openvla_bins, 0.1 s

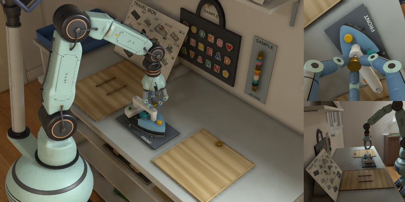R 10 9 1755, 3 78 62, -94 -19 28, 20, tips 0 -18 146, 16 9 146, -16 9 146. Base. Camera 1261, 0 -78 -62

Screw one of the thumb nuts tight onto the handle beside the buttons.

128 129 130 128 127 128 10 128 128 128 128 128 128 128 128 128 128 128 128
